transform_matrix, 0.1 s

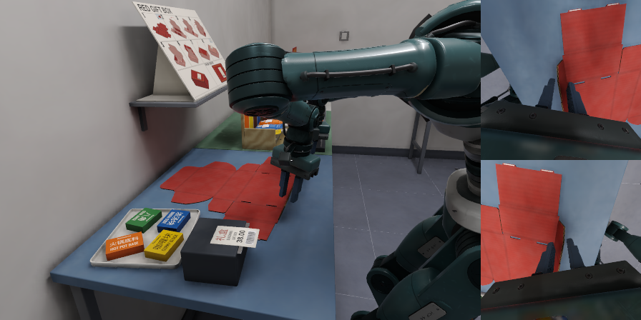R 427 -101 64, 14 3 -99, -80 -59 -13, 24. L 362 163 65, 14 4 -99, 98 -15 13, 24. Base. Camera 67 802 453, 53 -76 -38, -83 -55 -4
right matrix: 0.587 -0.798 0.136 0.427 -0.808 -0.589 0.026 -0.101 0.059 -0.125 -0.990 0.064; gripper: 0.024
left matrix: 0.140 0.981 0.138 0.362 0.989 -0.146 0.036 0.163 0.056 0.131 -0.990 0.065; gripper: 0.024
base: 0.000 0.000 0.000

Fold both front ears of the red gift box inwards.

right matrix: 0.614 -0.777 0.135 0.441 -0.787 -0.617 0.031 -0.096 0.059 -0.125 -0.990 0.056; gripper: 0.000
left matrix: 0.174 0.974 0.142 0.377 0.983 -0.182 0.039 0.166 0.064 0.133 -0.989 0.057; gripper: 0.000
